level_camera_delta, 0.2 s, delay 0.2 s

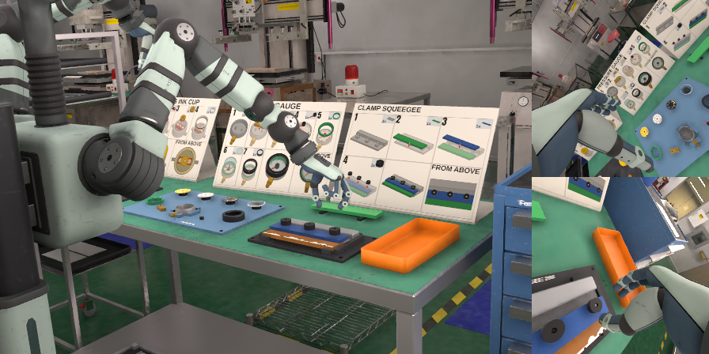R 120 392 1320, -1 100 1, 96 1 -28, 37, tips 13 15 104, 20 64 105, 5 64 105, -8 34 56. L -290 79 1608, 0 100 0, -64 0 -77, 81, tips 13 10 103, 18 -89 104, 3 -89 105, -11 -90 102. Base. Camera 1298, -1 24 97, 100 6 0

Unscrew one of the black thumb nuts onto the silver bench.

R503517497499607500501t500500500i500500500m500499500r500501500 L501500500 B500500500
